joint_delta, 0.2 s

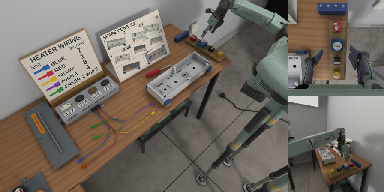R joints 74 102 -76 102 -80 87 20, 736 -160 142, 25 5 -97, 19 -98 -1, 78. Torso joints 618. Base. Camera -10 743 960, 51 -28 -81, -51 -86 -2

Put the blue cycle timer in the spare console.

R493501496495494497503500
